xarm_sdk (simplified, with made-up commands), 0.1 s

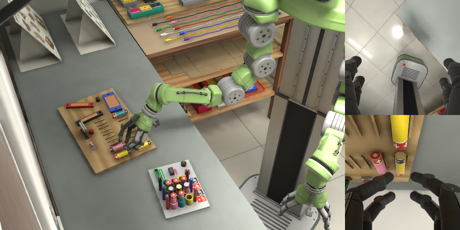R 570 -455 81, 65 -23 -73, 32 95 -1, 26, tips 19 -21 147, 18 21 146, -18 20 147, -18 -21 147. L 490 273 160, 0 0 -100, 31 -95 0, 126, tips 18 74 147, 18 -74 147, -18 -74 147, -18 74 147. Base. Camera 1392 463 1415, -55 -46 -70, -63 78 -1
right.set_servo_cartesian([570.5, -455.1, 81.3, -179.3, 43.2, 161.8])
right.set_gripper_position(175)
right.move_thumb(18.6, -21.2, 146.7)
right.move_index(18.4, 20.7, 146.2)
right.move_middle(-18.4, 20.4, 146.6)
right.move_ring(-18.4, -20.6, 146.6)
left.set_servo_cartesian([490.4, 273.4, 160.2, 179.9, 0.1, 18.0])
left.set_gripper_position(850)
left.move_thumb(18.4, 74.0, 146.6)
left.move_index(18.4, -74.1, 146.5)
left.move_middle(-18.4, -74.1, 146.5)
left.move_ring(-18.4, 74.1, 146.5)
base.move(0.0, 0.0, 0.0)

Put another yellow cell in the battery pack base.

right.set_servo_cartesian([570.5, -460.4, 77.9, -179.6, 44.8, 159.3])
right.move_index(18.4, 21.0, 146.0)
right.move_middle(-18.4, 20.4, 146.4)
right.move_ring(-18.4, -20.9, 146.6)
left.set_servo_cartesian([490.7, 273.7, 160.1, 179.8, 0.2, 18.0])
base.move(-0.1, 0.1, 0.0)
